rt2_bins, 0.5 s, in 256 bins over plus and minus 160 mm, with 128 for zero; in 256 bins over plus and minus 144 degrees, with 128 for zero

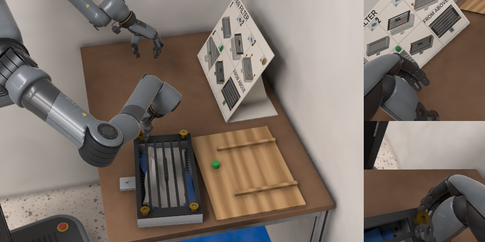R 424 -166 62, -1 -1 -100, -43 90 0, 15, tips 14 29 123, 25 62 124, 6 59 124, -13 41 62. L 573 130 154, -1 2 -100, -95 33 2, 46, tips 17 -16 124, 26 -78 125, 6 -78 125, -15 -78 121. Base. Camera -23 -1447 1307, 32 68 -66, 90 -43 -1

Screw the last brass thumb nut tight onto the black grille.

0 127 129 128 128 128 81 254 129 128 128 128 128 128 128 128 128 128 129 124 128 128 128 128 128 128 133 128 128 128 128 128 128 128 128 128 128 128 128 128 128 128
